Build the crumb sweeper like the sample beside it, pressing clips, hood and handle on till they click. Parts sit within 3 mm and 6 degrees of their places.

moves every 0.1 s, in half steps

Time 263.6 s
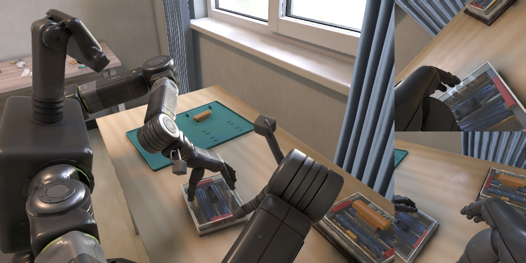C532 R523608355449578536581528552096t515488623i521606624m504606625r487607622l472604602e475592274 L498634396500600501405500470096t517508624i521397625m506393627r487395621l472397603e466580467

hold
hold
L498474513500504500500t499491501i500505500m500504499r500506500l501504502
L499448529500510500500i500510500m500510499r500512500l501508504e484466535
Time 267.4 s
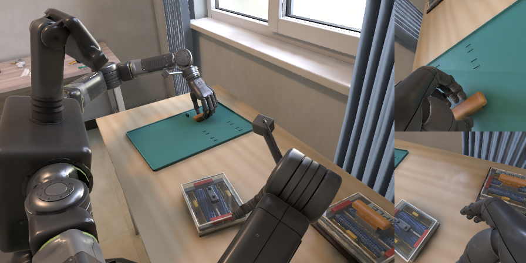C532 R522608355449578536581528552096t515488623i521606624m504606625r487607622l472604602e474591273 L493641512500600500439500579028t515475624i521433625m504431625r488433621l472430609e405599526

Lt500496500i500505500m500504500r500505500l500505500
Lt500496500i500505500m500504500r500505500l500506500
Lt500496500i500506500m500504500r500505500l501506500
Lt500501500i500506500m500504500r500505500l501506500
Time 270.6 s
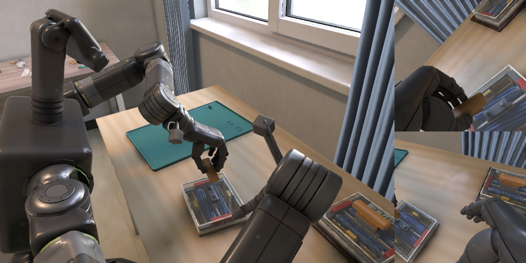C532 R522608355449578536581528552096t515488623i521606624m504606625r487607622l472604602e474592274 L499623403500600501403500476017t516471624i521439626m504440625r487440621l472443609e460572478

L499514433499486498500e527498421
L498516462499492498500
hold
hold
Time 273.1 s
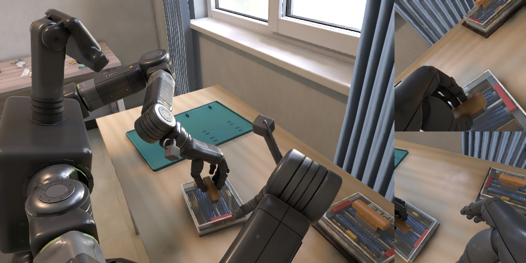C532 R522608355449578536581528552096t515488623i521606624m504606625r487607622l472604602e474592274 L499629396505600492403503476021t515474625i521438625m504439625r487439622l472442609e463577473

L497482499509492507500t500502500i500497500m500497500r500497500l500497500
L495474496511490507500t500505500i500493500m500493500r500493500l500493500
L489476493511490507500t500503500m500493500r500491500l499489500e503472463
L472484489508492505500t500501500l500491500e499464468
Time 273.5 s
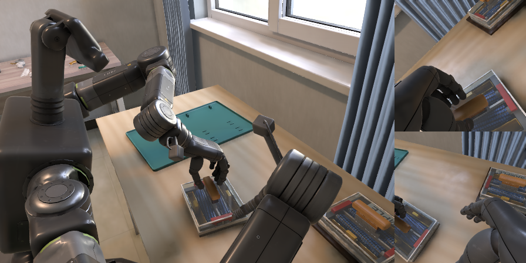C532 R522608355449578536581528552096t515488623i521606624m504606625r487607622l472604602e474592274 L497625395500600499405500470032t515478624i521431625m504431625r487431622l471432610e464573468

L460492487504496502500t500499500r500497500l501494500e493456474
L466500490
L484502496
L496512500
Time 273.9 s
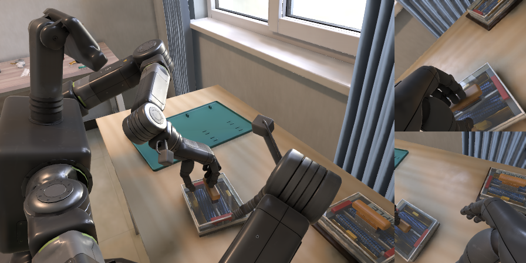C532 R522608355449578536581528552096t515488623i521606624m504606625r487607622l472604602e474591274 L492626393500600500405500469031t515477624i521431625m504430625r487429622l473428610e463568464

L499516503
L497520502
L496526500i500498501
L497530502i500497501m501497501
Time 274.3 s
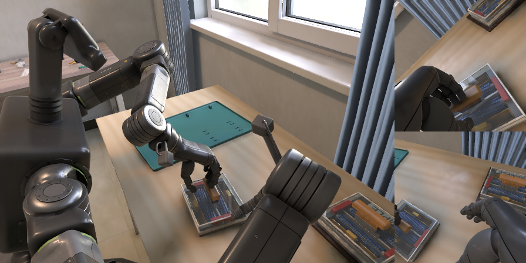C532 R522607355449578536581528552096t515488623i521606624m504606625r487607622l472604602e474591274 L493626393502600499405502469029t515477624i521433624m504433624r487429622l473428610e463568464

L496534500e511532498
L494536501i501495502m501496502
L493538500m500495503
L493538500i501493503m500494503
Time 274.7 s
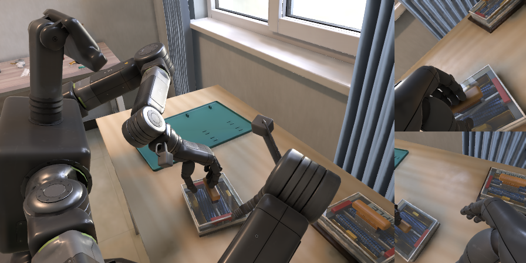C532 R522608355449578536581528552096t515488623i521606624m504606625r487607622l472604602e475592274 L493627393504600499405503468028t515477624i521434623m504434623r487429622l473428610e464570464

Li500492504m500493504
Li501491504m500492504
Li501490504
Li501489503m500491504
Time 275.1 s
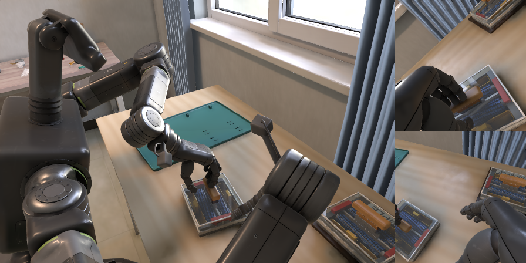C532 R522607355449578536581528552096t515488623i521606624m504606625r487607622l472604602e475592274 L493626393504600499405504468029t515477624i521434625m504433624r487429622l473428610e464570464

L494526501t500505500i501483502m500485503r500495500l500494500
L496502500t500510500i501475501m500478502r500490500l500489500
L498472504t500515500i501468499m500471501r500485500l500485500e491474501
L500438507t500514500i501466497m500470499r500486500l500487499e476434503
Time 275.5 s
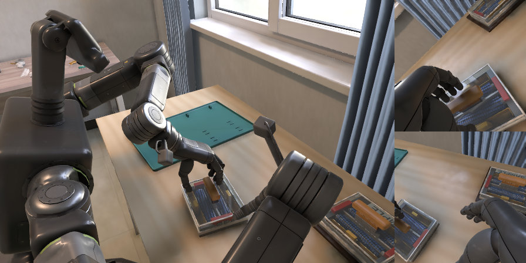C532 R523608355449578536581529552096t515488623i521606624m504606625r487607622l472604602e475592274 L493623393500600500405500469068t515489625i522405625m504407626r487416622l472413610e464569464

L483412517i500492499m500490499e456402512
L462406534t500505500i499508501m500506500l500497499e438390528
L446426554i499512501m500511500e438418549
L436460569i500508501e449458563
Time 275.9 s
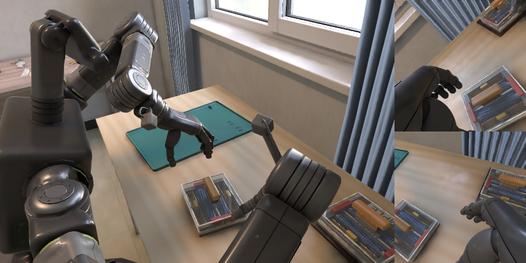C532 R522607355449578536581528552096t515488623i521606624m504606625r487607622l472604602e474592274 L487608399500600500405500469073t515496625i521408625m504408626r487411622l472409609e453549470

L439488569i500503500
L449500559
L464502540
hold
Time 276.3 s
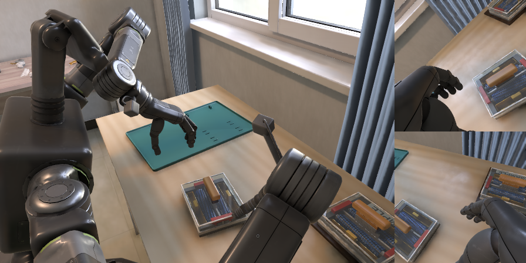C532 R522607355449578536581528552096t515488623i521606624m504606625r487607622l472604602e474592274 L476607411500600499405500469071t515496625i521411625m504410625r487411622l472409608e446548481

L493500504
hold
hold
hold
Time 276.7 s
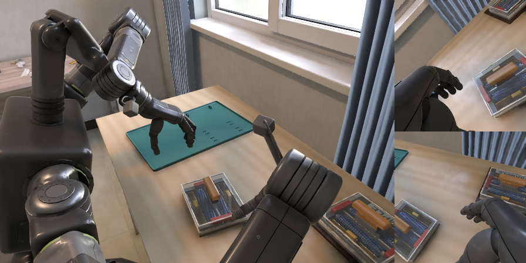C532 R522607355449578536581528552096t515488623i521606624m504606625r487607622l472604602e474592274 L476607411500600500405500469071t515496625i521411625m504410625r487411622l472409608e446548482

hold
hold
hold
hold
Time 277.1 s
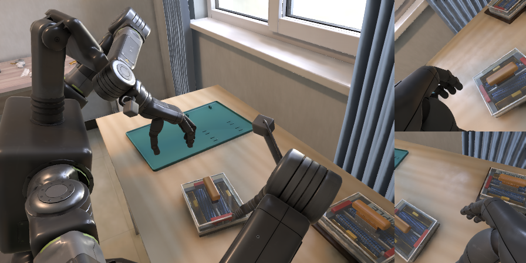C532 R522607355449578536581528552096t515488623i521606624m504606625r487607622l472604602e474592274 L476607411500600500405500469071t515496625i521411625m504410625r487411622l472409608e446548482

hold
hold
hold
hold
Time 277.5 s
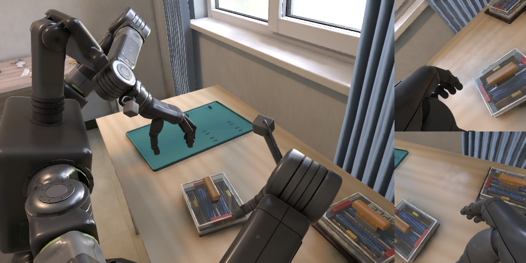C532 R522607355449578536581528552096t515488623i521606624m504606625r487607622l472604602e474592274 L476607411500600500405500469071t515496625i521411625m504410625r487411622l472409608e446548482

done
